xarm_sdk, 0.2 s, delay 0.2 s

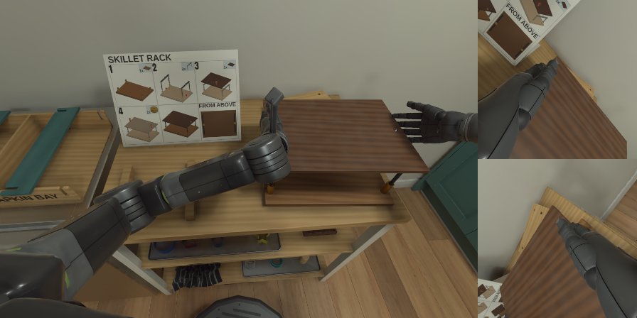R 580 -290 736, 22 95 -22, 71 -31 -64, 29, tips 56 104 74, 27 142 98, 4 154 102, -18 147 96, -40 121 87. L 528 -57 726, 64 -71 -29, -61 -70 37, 29, tips 56 -104 74, 27 -143 97, 4 -152 103, -18 -146 97, -39 -121 87. Base. Head 10 50. Camera 70 10 1118, 63 11 -77, 17 -99 0
right.set_servo_cartesian([579.7, -290.3, 736.1, -109.0, -47.8, 1.5])
right.set_gripper_position(258)
right.move_thumb(55.9, 103.7, 74.3)
right.move_index(26.6, 142.1, 98.5)
right.move_middle(3.6, 153.5, 101.7)
right.move_ring(-17.7, 146.6, 95.9)
right.move_little(-40.0, 121.2, 86.6)
left.set_servo_cartesian([528.4, -56.7, 725.8, 128.3, -62.0, 7.4])
left.set_gripper_position(258)
left.move_thumb(55.7, -103.7, 74.3)
left.move_index(26.9, -143.4, 97.1)
left.move_middle(3.8, -152.2, 103.3)
left.move_ring(-17.6, -145.6, 97.0)
left.move_little(-39.3, -120.9, 87.2)
base.move(0.0, 0.0, 0.0)
head.move(9.8, 50.2)

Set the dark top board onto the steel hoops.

right.set_servo_cartesian([575.3, -278.7, 728.0, -104.9, -48.6, 0.4])
right.set_gripper_position(133)
right.move_thumb(55.9, 103.8, 74.2)
right.move_index(23.7, 145.4, 93.8)
right.move_middle(5.5, 137.7, 116.6)
right.move_ring(-17.9, 144.3, 97.9)
right.move_little(-38.8, 121.8, 85.6)
left.set_servo_cartesian([525.8, -70.2, 718.3, 124.3, -63.4, 9.0])
left.set_gripper_position(125)
left.move_index(26.6, -143.2, 97.4)
left.move_middle(7.5, -138.8, 114.7)
left.move_ring(-17.2, -139.7, 101.3)
left.move_little(-39.3, -121.9, 86.2)
base.move(0.0, 0.1, 0.0)
